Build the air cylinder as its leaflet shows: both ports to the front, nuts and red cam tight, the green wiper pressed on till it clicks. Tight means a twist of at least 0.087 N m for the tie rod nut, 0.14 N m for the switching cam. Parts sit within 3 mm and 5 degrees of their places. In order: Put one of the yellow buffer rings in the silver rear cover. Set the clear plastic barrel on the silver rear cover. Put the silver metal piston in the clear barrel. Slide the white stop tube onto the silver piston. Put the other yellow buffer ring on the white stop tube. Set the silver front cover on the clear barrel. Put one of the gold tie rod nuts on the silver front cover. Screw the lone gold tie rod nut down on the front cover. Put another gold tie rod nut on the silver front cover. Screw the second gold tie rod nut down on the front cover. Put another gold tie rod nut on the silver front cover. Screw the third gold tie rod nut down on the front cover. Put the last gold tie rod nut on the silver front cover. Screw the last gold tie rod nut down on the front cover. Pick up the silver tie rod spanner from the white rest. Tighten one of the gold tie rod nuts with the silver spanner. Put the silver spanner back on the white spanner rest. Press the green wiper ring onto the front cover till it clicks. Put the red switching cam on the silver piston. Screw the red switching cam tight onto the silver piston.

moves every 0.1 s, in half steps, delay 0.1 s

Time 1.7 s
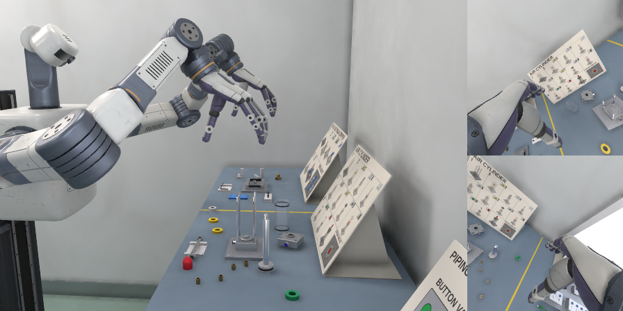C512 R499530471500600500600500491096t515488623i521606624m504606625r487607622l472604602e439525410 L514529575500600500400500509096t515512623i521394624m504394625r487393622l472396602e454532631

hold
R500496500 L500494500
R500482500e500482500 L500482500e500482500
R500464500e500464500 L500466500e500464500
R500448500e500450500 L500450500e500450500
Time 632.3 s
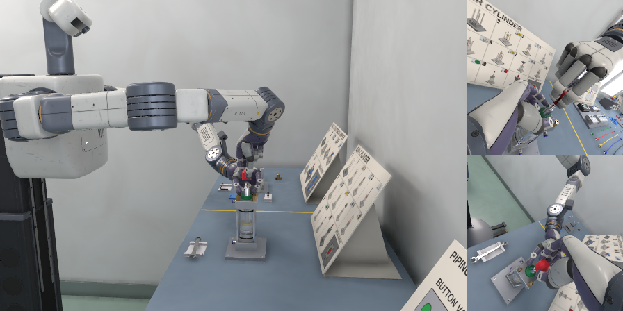C512 R507566536499600499471501596018t516529624i524562625m507562626r490543556l478542550e458513460 L507579538490531405401500511015t515474625i515432625m506457575r490460566l479461560e458532654

hold
Lt500493500i500505500
hold
Li500506500
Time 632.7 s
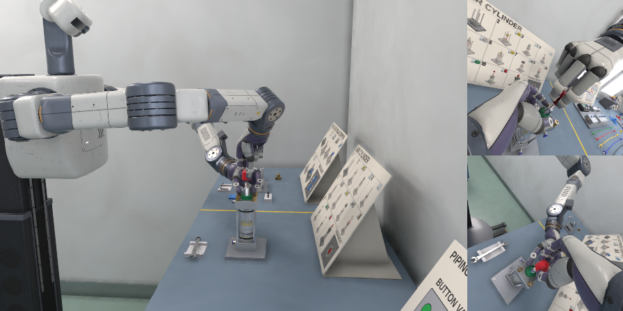C512 R507566536499600499471501596018t515529624i524562625m507563626r490543556l478542550e458513460 L507579537489531405401500511010t515471625i515435626m506457575r490460566l479461560e458532654

Lt500495500i501506500
Lt500495500i501506500
Lt499498499i500502499
Lt501489496i502512496m500500498r500500498l500500498
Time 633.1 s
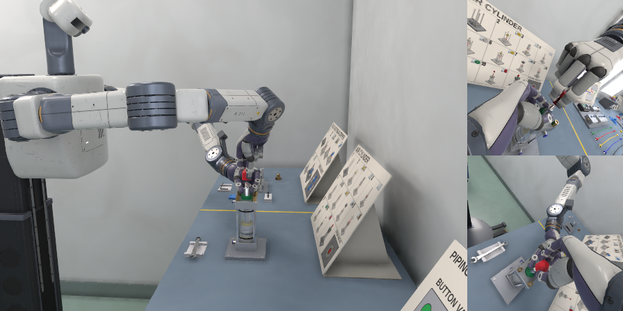C512 R507566536499600499471501596018t515529624i524562625m507563626r490543556l478542550e458513460 L507579538489531405401500511004t515467625i516439626m506457575r490460566l479461560e458532654

Lt502478491i504522491m500500497r500500497l501500497
Lt503472488i505527487m500500497r500500497
Lm500500497r500500497l501499497
Li504528487m500500497r500500497
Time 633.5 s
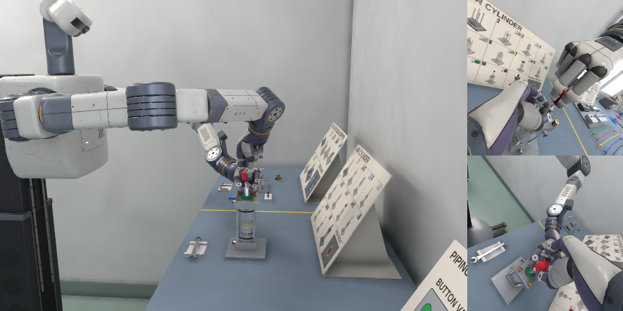C512 R507566536499600499471501596018t515529624i524562625m507563626r490543556l478542550e458513460 L507579537489531405401499511001t516465624i517441625m506456572r490460563l479461557e458532654

Lm500500497r500500497l500500498
Lm500500497r500500497l500500498
hold
Lt504473488i505527487m500500497r500499497l500499498
hold
R500502500 Lm500500497l500499498
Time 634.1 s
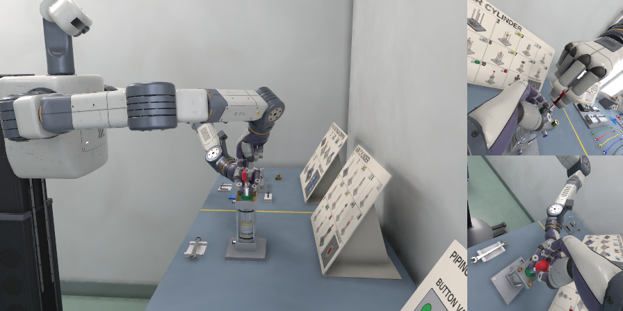C512 R507566536499600499471501596018t515529624i524562625m507563626r490543556l478542550e458513460 L507579537489531405401500511001t515465624i516441625m507456566r491459558l479459553e458532654

R499504498498500501500 Lr499499499
R499508498496498501500
R498510497 Lt504474489m500499498r499499499l500499499
R499512498
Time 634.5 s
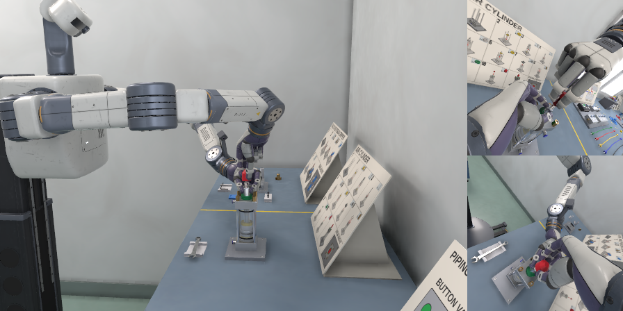C512 R507567536499600498471502596018t515529624i524562625m507563626r490543556l478542550e458513461 L507579537489531405401499511001t515464624i517440625m507456564r490458557l478459552e458532654

R499512498
R500508500
R500506500
Rt502515496
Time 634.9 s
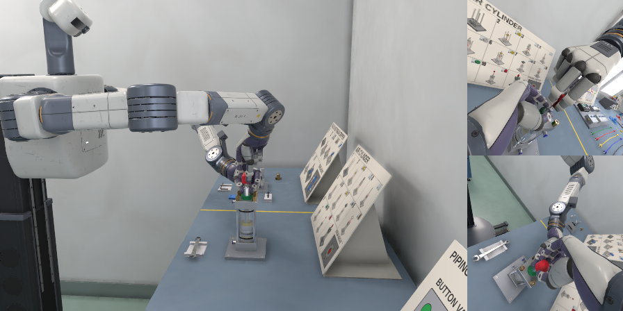C512 R507569536499600497470502595018t515529624i524562625m507563625r490543556l478542550e458514461 L507579537489531405401499511002t516465624i517440625m507455562r490458556l478458551e458532654

R500506500
hold
hold
R500504500
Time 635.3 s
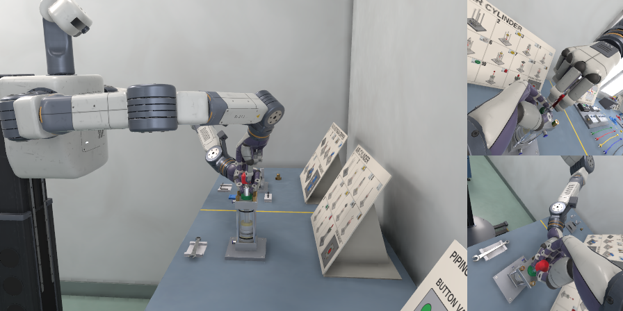C512 R507569536499600497470502595018t515529624i524562625m507562625r490543556l478542550e458514461 L507579538489531405401500511002t516465624i517440625m507455562r490458556l478458551e458532654

R500502500
R502502499
hold
hold
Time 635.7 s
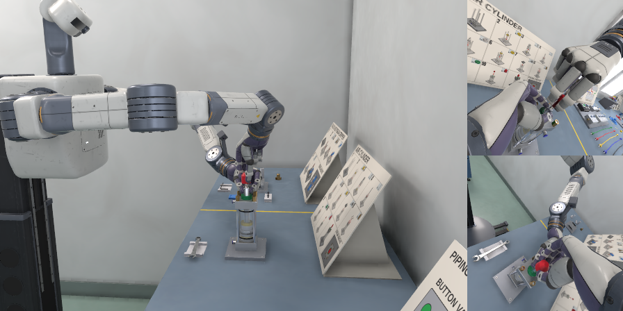C512 R507569536499600497470502595018t515529624i524562625m507562625r490543556l478542550e458514461 L507579538489531405401499511002t516465624i517440625m507455562r490458556l478458551e458532654

R500504500498498501500
hold
R499504503500502500500
Lt505474489r500499500
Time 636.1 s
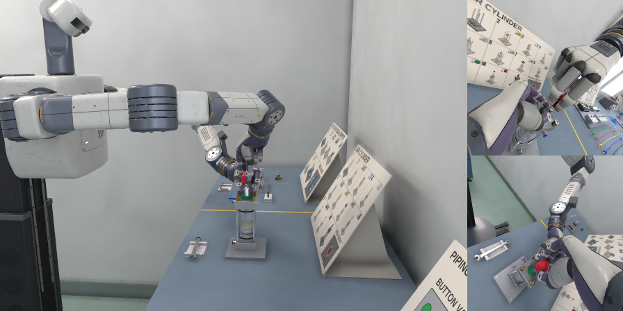C512 R507569536498600497470503595018t515529624i524562625m507562625r490543556l478542550e459514461 L507579537489531405401499511002t516465624i517440625m507455562r490458556l478458551e458532654

R497502499500504500500
hold
R499498498500498500500
hold
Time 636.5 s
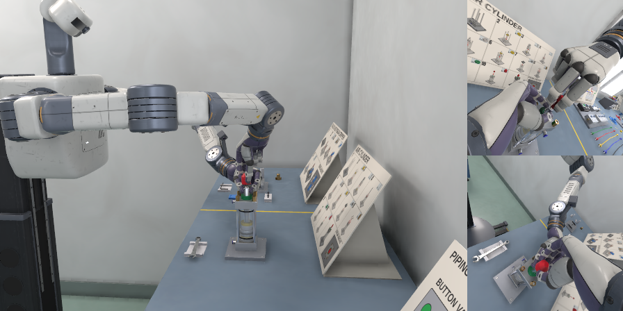C512 R507569536498600497472503596018t515529624i524562625m507563625r490543556l478542550e458514461 L507579537489531405401499511002t516465624i517441625m507455562r490457556l478458551e458532654

R499500498500496500500
hold
R501500497500502500500
hold
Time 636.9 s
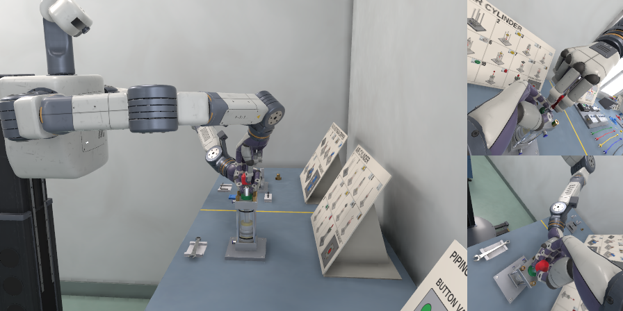C512 R507569536498600497470502595018t515529624i524562625m507563625r490543556l478542550e458515461 L507579537489531405401500511002t516465624i517441625m507455562r490457556l478458551e459532654

R502500499500504500500
R500500500
R500500500500500500500
hold
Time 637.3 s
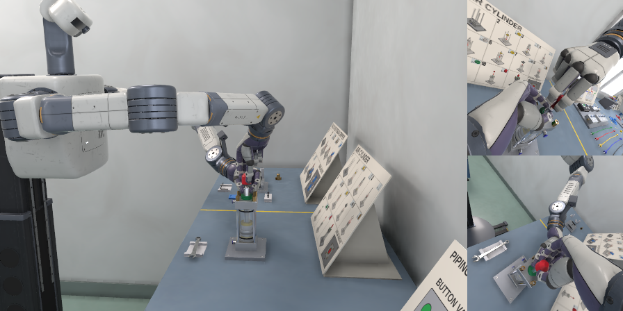C512 R507569536498600497472502596018t515529624i524562625m507563625r490543556l478542550e458515461 L507579537489531405401500511002t516465624i517441625m507455562r490457556l478458551e459532654

R500502500500498500500
hold
hold
hold
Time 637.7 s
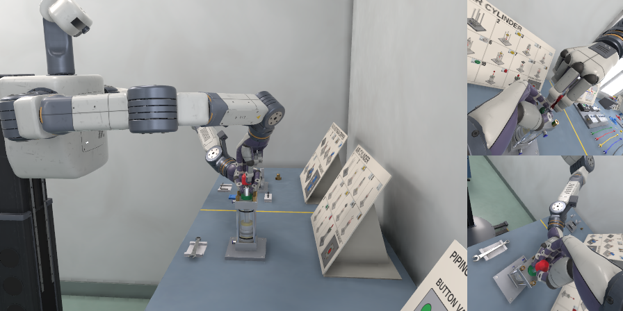C512 R507569536498600497471502596018t515529624i524562625m507563625r490543556l478542550e458515461 L507579537489531405401500511002t516465624i517441625m507455562r490457556l478458551e458532654

R497502499
R497504499
R500506500 Lt506474488
R500508500
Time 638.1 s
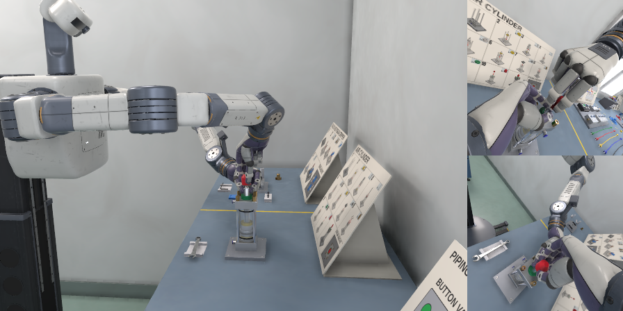C512 R507570536499600497471502596018t515529624i524562625m507563625r490543556l478542550e458515461 L507579537489531405401500511002t516465624i517441625m507455562r490457556l478458551e459532654

R500508500
hold
hold
hold
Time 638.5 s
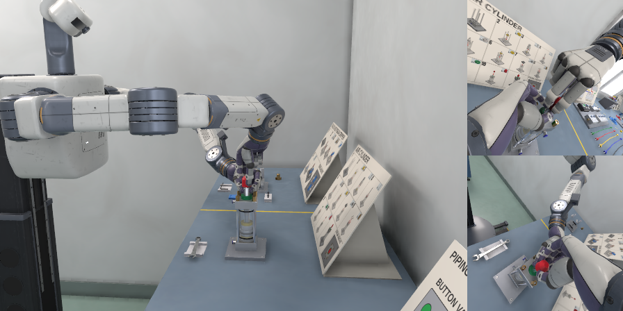C512 R507571536498600497471502596018t515529624i524562625m507563625r490543556l478542550e458516461 L507579537489531405401500511002t517465624i517441625m507455562r490457556l478458551e458532654

R499502498500514500500
R499502498500534500500e487480473
R499500498497568499500
R499500498497594499500
R500500500499600498500e468430459
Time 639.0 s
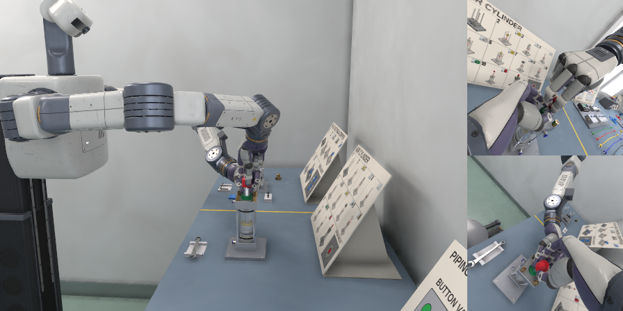C512 R507571536498600497491503600018t514529624i524561625m507563625r490543556l478542550e456512457 L507579537489531405401500511002t516465624i517441625m507455562r490457556l478458551e458532654

R498500501502592499500e471408486
R498500501502586499500t504515496i498492498e477386520
R498500501500578500500
R498500501500570500500e481380573
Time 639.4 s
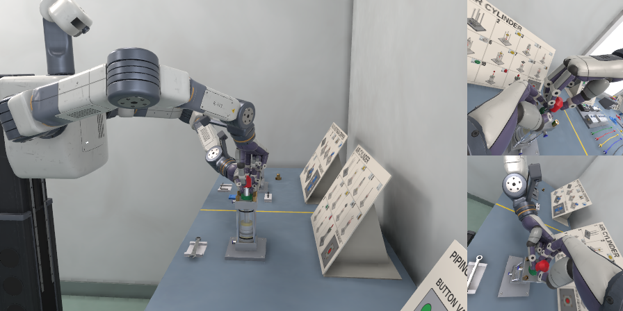C512 R507571536496600499551503586018t515529624i524561625m507563625r490543556l478542550e451497453 L507579537489531405401500511002t516465624i517441625m507455562r490457556l478458551e458532654

R500502500500564500500
R499500498499562498500e479402598
R499500498497564499500e486438577
R499500498497566499500e499480542
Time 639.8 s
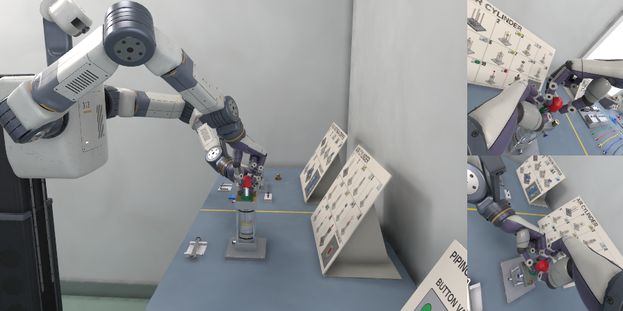C512 R507571536496600501585503552018t515529624i524562626m507563625r490543556l478542550e447473471 L507579538489531405401500511002t516465624i517441625m507455562r490457556l478458551e458532654

R500502500500566500500e511512512
R500502500500576500500e523534502
R500502500500594500500e537556505
R498500501497598499500e544568512
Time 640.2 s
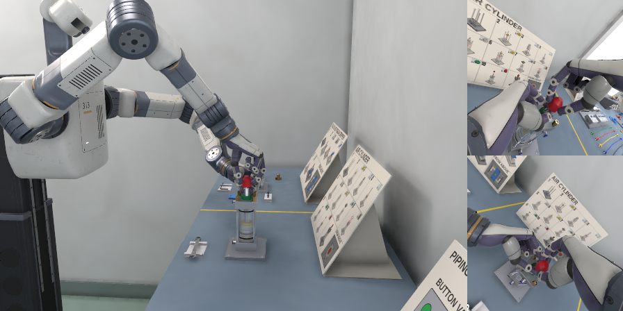C512 R507571536497600502599503516018t516529624i524562626m507563625r490543556l478542550e448475472 L507579537489531405401500511002t516465624i517441625m507455562r490457556l478458551e458532654

R498502501497578499500e537560516
R498502501498550501500e523542513
hold
R498500501500508500500
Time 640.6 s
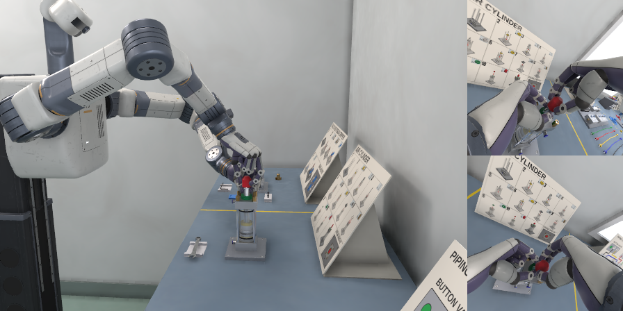C512 R507571536498600503593503462018t516529624i524562626m507563625r490543556l478542550e455487474 L507579538489531405401500511002t517465624i517441625m507455562r490457556l478458551e458532654

hold
hold
R497500499494500499500t501512497i499493498m500495499e503504501
R494500499493498497500t500505499i500497499m500498499e505510497
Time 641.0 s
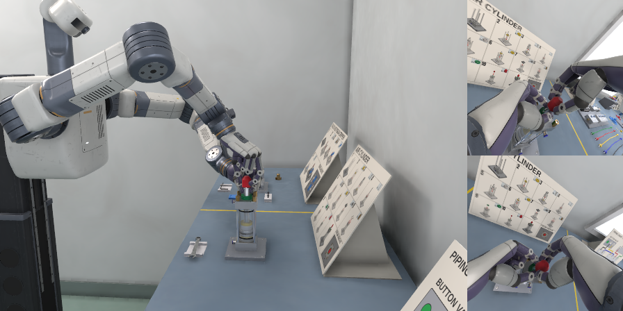C512 R507571536499600503592502461018t516529624i524562626m507563625r490543556l478542550e455487475 L507579538489531405401500511002t517465624i517441625m507455562r490457556l478458551e458532654

R494500499493486497500t500499500i500501500m500501500e504518481
R497500499497466499500t500497500i499503500m500503500
R501500497500432500500t500495500i499504500m500504500
R501500497501404502500t500492500i499509499m500508499r500500503l500499501e477512415
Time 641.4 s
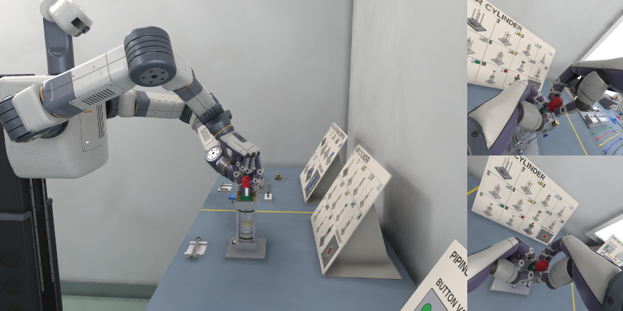C512 R507571536500600499597500474023t516527624i524565626m507566626r490543556l478542550e455490469 L507579538489531405401500511002t517465624i517441625m507455562r490457556l478458551e458532654

R498500497503392501500t500495500i500509499r500500504l501498505
R499500498502396499500t500498500i500504500m500503500r500499504l500499504e473514427
R500500500502404499500r500498506l501499506
R502498499502414499500i500498500
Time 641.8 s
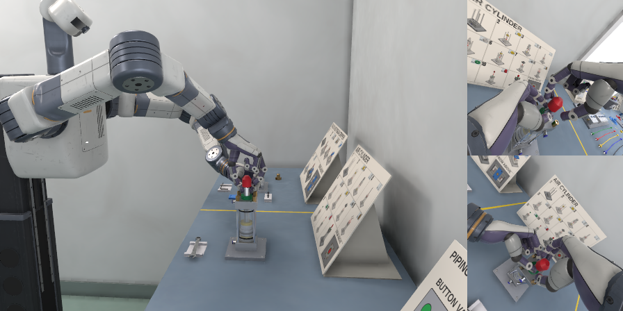C512 R506572535499600499595501532036t515522624i524573625m507572625r490543560l478540554e452492457 L507579537490531405401500511002t517465624i517441625m507455562r490457556l478458551e458532654

R503496498503424501500r500498503l501499504
R503498498503428501500r500500502e503568465
R503498501502424499500r500500502l500500501e507600467
R502500499502420499500r500500501e513626480
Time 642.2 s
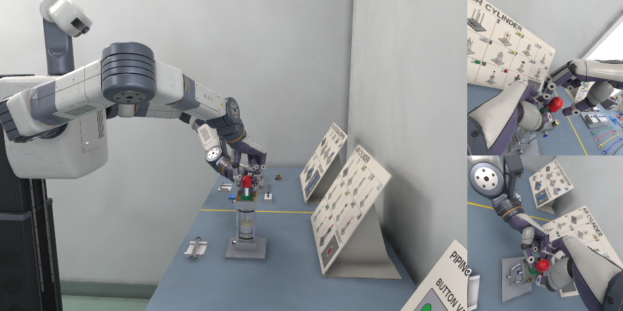C512 R507571536499600499565501576035t515522624i524572625m507572625r490540565l479539559e450499450 L507579538490531405401500511002t517465624i517441625m507455562r490457556l478458551e458532654

R502500499500416500500e519628504
R501500497500406500500
R500502500500398500500
R498500501502412499500
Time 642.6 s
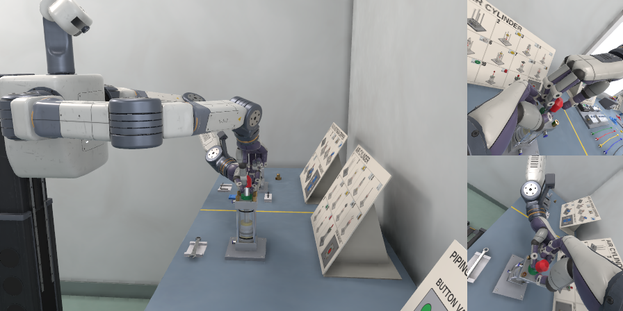C512 R507571535500600499507501600035t515522624i524572625m507572625r490540566l479539560e455524452 L507579537490531405401500511002t517465624i517441625m507455562r490457556l478458551e458532654

R499500503501438502500 Lt506474490
R500500500500468500500
hold
hold
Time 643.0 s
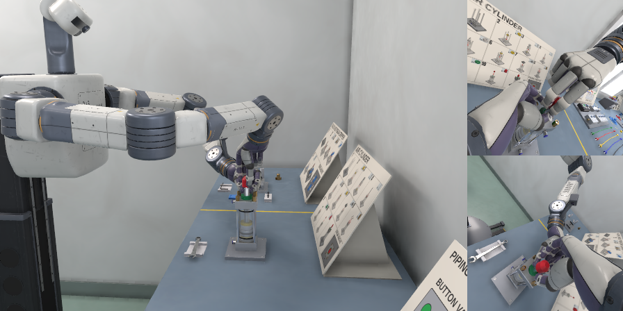C512 R507571535500600500471500596035t515522624i524572625m507572625r490540566l479539560e458526459 L507579538489531405401500511002t517465624i517441625m507455562r490457556l478458551e458532654

Rt500505500i500495500m500495500
hold
Rt499505500i500495500m500494500
Rt499505500i500495500m500494500
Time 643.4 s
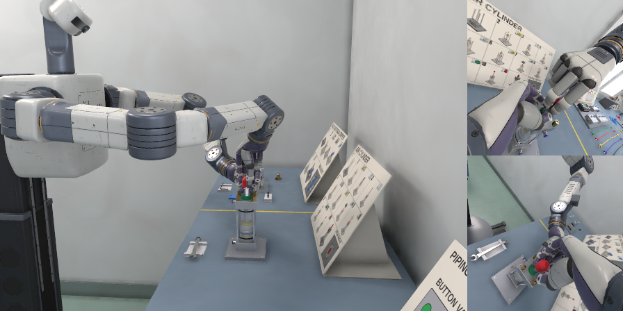C512 R507571535500600500471500596028t516525624i524568625m507568626r490540566l479539560e458526459 L507579538489531405401500511002t517465624i517441625m507455562r490457556l478458551e458532654

Rt500504500i500496500
Rt500502499i500499500m499498499
Rt501508498i500498499m499496498r500500498l500500498
Rt501513496i499495498m499494497r500500497
Rt501511497i499496499m500495498r500500497l501500497
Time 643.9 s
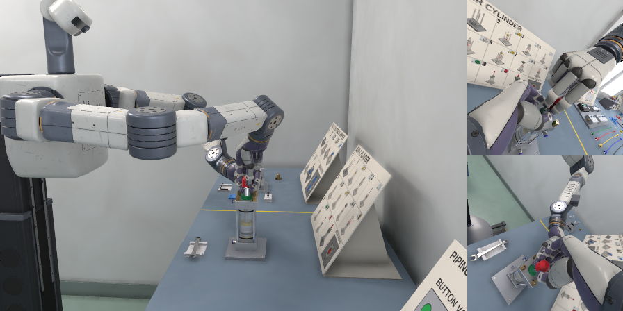C512 R507571535500600500471500596020t515529624i524564625m506565626r490540565l479539559e458526459 L507579538490531405401500511002t517465624i517441625m507455562r490457556l478458551e458532654

Rt501511497i499495499m500493498r500500497
R500498500500502500500r500500497l501501498
R500500500500514500500r500500497l500500498
R499500498500534500500t500511497r500500497l500500498
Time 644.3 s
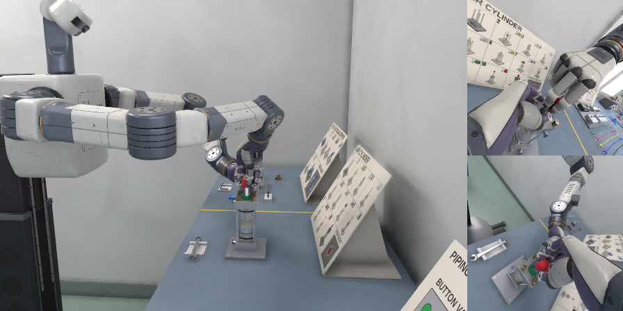C512 R507571535500600500472500596019t515530624i523563625m506564626r490540561l479540555e457526458 L507579538489531405401500511002t517465624i517441625m507455562r490457556l478458551e458532654

R499500498499566498500e478482449
R499500498499592498500r500501497l500501498e470460436
R499498498500600500500t501512497l500501498e471442445
R499498498502594499500t502513496i499494498m500492497l500501498
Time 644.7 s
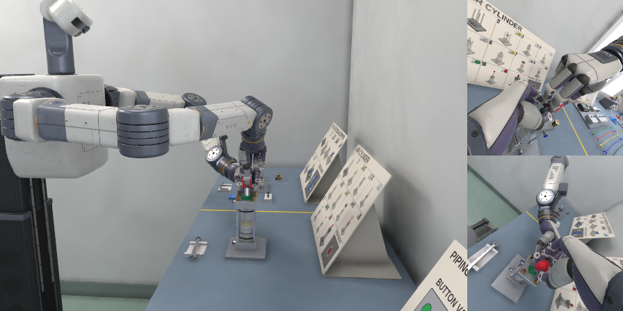C512 R507571536500600499508501600018t514530624i523563625m506564626r490541558l479540553e454523451 L507579538489531405401500511002t517465624i517441625m507455562r490457556l478458551e458532654

R499500498502586499500t502515496i499493498r499501499
R499500498500586500500t502515495m500491496l500501499
R499500498500584500500t502514496m500492496r500501499e500476507
R499500498500588500500t502515496m500491496r500502499e509516513
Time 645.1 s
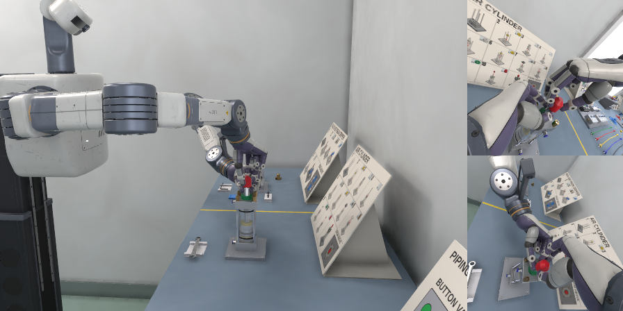C512 R507571536499600500567501574018t515531624i524563625m506564626r490542556l478541551e451511446 L507579538489531405401500511002t517465624i517441625m507455562r490457556l478458551e458532654

R499500498500598500500e518534524
R499498498500608500500i499492497
R500500500499618498500
R500500500497616499500e541494591 Lt504474488i504527487
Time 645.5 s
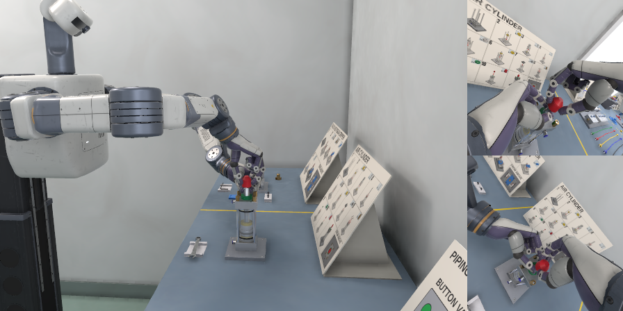C512 R507571536499600500598501518018t515531624i524563625m507564625r490543556l478542551e455515454 L507579538489531405401500511002t517465624i517441625m507455562r490457556l478458551e458532654

R499500498497594499500
R499498498497562499500t501511497i499494499m499493498
R499498498499532498500t500504499i499498499m500498499
R499498498500512500500t500499500i500501500m500501500
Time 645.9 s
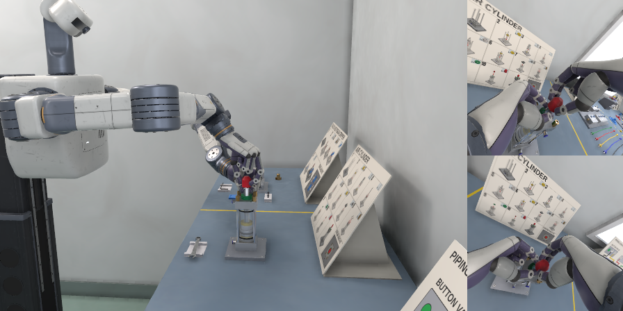C512 R507571536500600500593500464018t515531624i524563625m507564626r490543556l478542551e460515465 L507579538489531405401500511002t517465624i516441625m507455562r490457556l478458551e458532654

Rt500497500i500503500m500503500
R499500498t500495500i500505500m500505500
R499500498t500492500i500507500m500506500r500498504l500498504
Rt500495500i499505500r500499503l500499503
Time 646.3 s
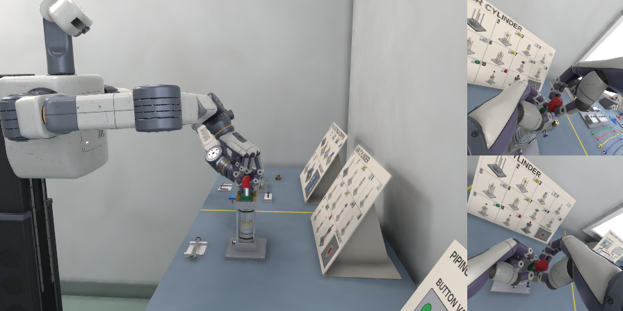C512 R507571536500600500592500461025t515527624i524567625m507568626r490543556l478542551e460515466 L507579538489531405401500511002t517465624i516441625m507455562r490457556l478458551e458532654

Rr500498506l501498506
R500500500500498500500r500499504l501499504
R500500500500486500500r500500504l501499504
R500500500500466500500r500500502e489494469
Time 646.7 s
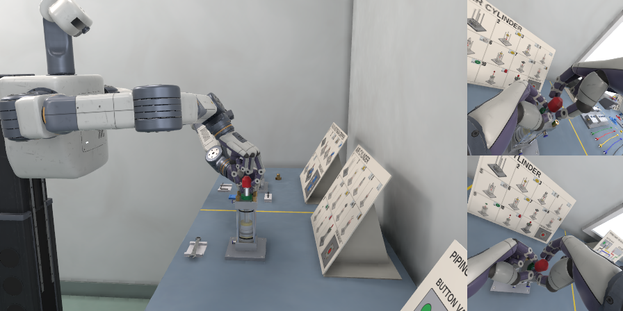C512 R507571536500600500592500462035t515522624i523572625m507572626r490541562l479539557e460515465 L507579538490531405401500511002t517465624i516441625m507455562r490457556l478458551e458532654

R499500498500432500500r500500502l500500502
R499500498501402502500
R499500498501384502500r500499501e460506414
R499500498503384501500r500499501e461498427
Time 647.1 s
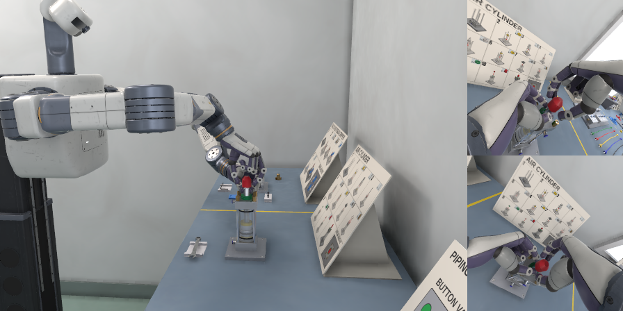C512 R507571536499600499600501508035t515522624i523572625m507572626r490541565l479539560e455515453 L507579538490531405401500511002t517465624i516441625m507455562r490457556l478458551e458532654

R500498500502392499500
R502498499502402499500r500500501
R502498499503410501500
R502500499503412501500
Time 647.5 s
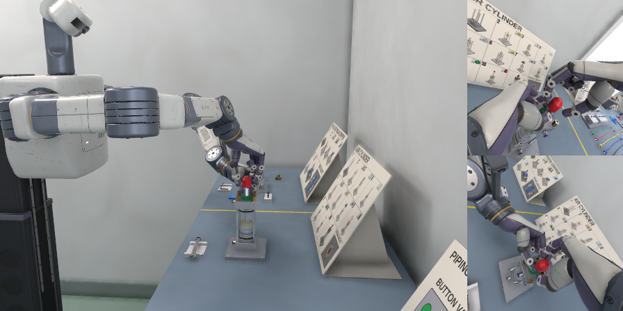C512 R507571535500600498577501564035t515522624i523572625m507572626r490540566l479539560e451515446 L507579538490531405401500511002t517465624i516441625m507455562r490457556l478458551e458532654

R500500500503414501500
R501500502503408501500e517564529
R502500499501398502500
R500502500501398502500
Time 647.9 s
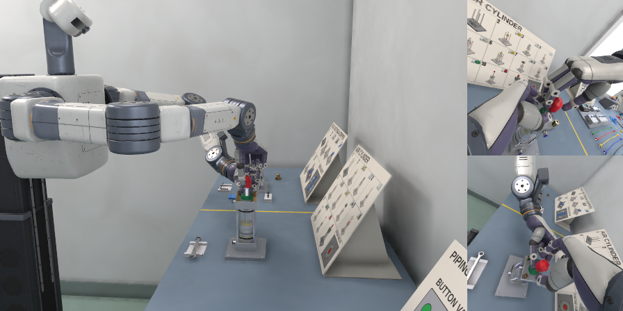C512 R507571535500600499529501596035t515522624i523572625m507572626r490540566l479539560e452523448 L507579538490531405401500511002t517465624i516441625m507455562r490457556l478458551e458532654

R500500500502416499500
R498500501502446499500
R499498498500472500500
hold
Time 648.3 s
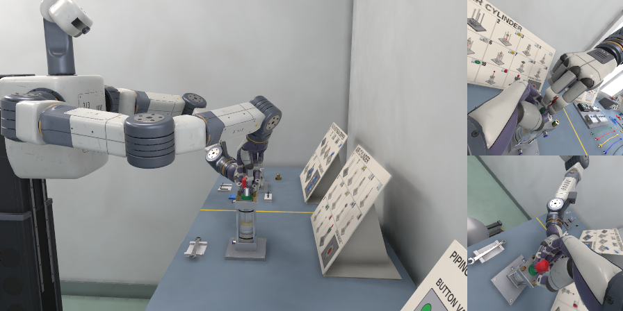C512 R507571536500600500475500597035t515522624i523572625m507572626r490540566l479539560e457530458 L507579538489531405401500511002t517465624i516441625m507455562r490457556l478458551e458532654

hold
Rt500505500i500492500m499494500
Ri500490500
Rt500504500i500495500m500494500
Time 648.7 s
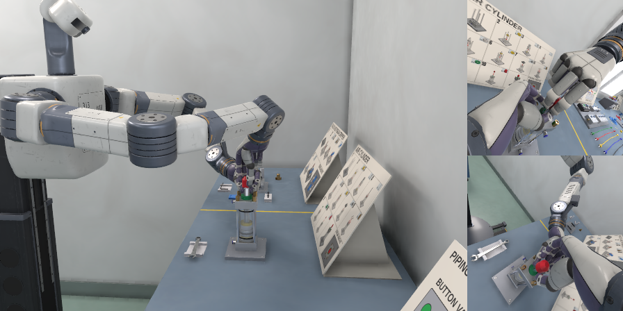C512 R507571535499600500470500595032t515523624i524570625m507571626r490540566l479539560e458529460 L507579538489531405401500511002t517465624i516441625m507455562r490457556l478458551e458532654

Rt500504500i500497500m500495500
R500500500t500504500i500501500
Rt500502500i500499500m500498499
Rt500506498i500496499m500496498r500500499l500500499
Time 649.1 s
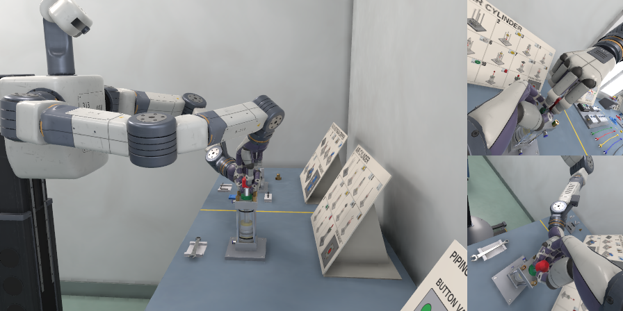C512 R507571535499600500470500596021t515528625i524564626m506565626r490540566l479539560e458529460 L507579538490531405401500511002t517465624i516441625m507455562r490457556l478458551e458532654

Rt501512496i499493498m500493497r500500497l501500497
Rt501516495i499492497m500491496
Rt501514496i499493498r500500497l501501497
R500500500500504500500t500510498i499495499m499493498r500500497l501500497
R500500500499518498500r500500497l500500498
